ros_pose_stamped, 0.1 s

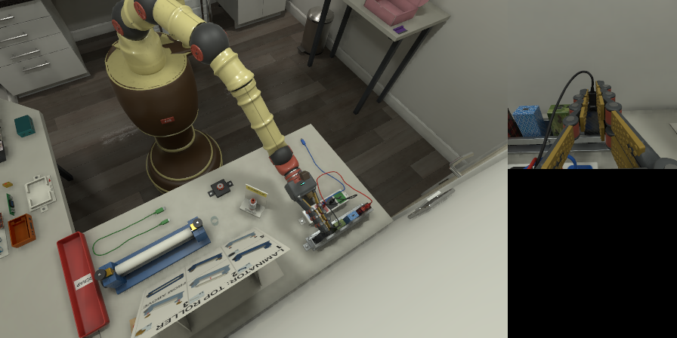R 927 390 943, 97 16 -17, 16 -99 0, 12. Base. Camera 1048 52 1757, -43 21 -88, 37 93 4
pose: {position: {x: 0.9272, y: 0.3896, z: 0.9430}, orientation: {x: -0.763, y: -0.061, z: -0.641, w: 0.051}}
gripper: {position: 0.0118}
base: {forward: 0.0000, left: 0.0000, turn_left: 0.000}

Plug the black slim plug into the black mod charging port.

pose: {position: {x: 0.9257, y: 0.3890, z: 0.9292}, orientation: {x: -0.766, y: -0.062, z: -0.637, w: 0.051}}
gripper: {position: 0.0073}
